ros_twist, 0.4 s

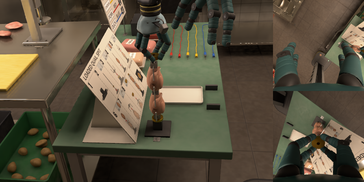R 543 57 298, 0 0 -100, 84 54 0, 9, tips 19 -13 129, 19 12 129, -19 12 130, -19 -13 130. L 409 301 472, 24 24 -94, 57 -82 -7, 112, tips 19 66 131, 19 -66 131, -19 -66 131, -19 66 131. Base. Camera 419 941 729, 18 -83 -53, -98 -16 -9

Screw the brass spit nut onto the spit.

right_twist: {linear: {x: 0.000, y: 0.001, z: -0.013}, angular: {x: 0.00, y: 0.00, z: 0.00}}
right_gripper: {position: 0.000}
right_thumb: {thumb_x: 0.000, thumb_y: 0.000, thumb_z: 0.000}
right_index: {index_x: 0.000, index_y: 0.000, index_z: 0.000}
right_middle: {middle_x: 0.000, middle_y: 0.000, middle_z: 0.000}
right_ring: {ring_x: 0.000, ring_y: 0.000, ring_z: 0.000}
left_twist: {linear: {x: 0.000, y: 0.000, z: 0.000}, angular: {x: 0.00, y: 0.00, z: 0.00}}
left_gripper: {position: 0.112}
left_thumb: {thumb_x: 0.000, thumb_y: 0.000, thumb_z: 0.000}
left_index: {index_x: 0.000, index_y: 0.000, index_z: 0.000}
left_middle: {middle_x: 0.000, middle_y: 0.000, middle_z: 0.000}
left_ring: {ring_x: 0.000, ring_y: 0.000, ring_z: 0.000}
cmd_vel: {linear: {x: 0.000, y: 0.000}, angular: {z: 0.000}}
